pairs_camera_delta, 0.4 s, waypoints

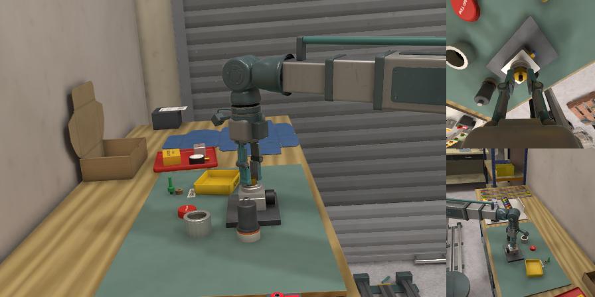R 61 60 1087, 8 96 26, 69 -24 68, 22. Camera 447, -8 -96 -26

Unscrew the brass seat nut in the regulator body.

position x=+0 y=-2 z=-1 grip=+15
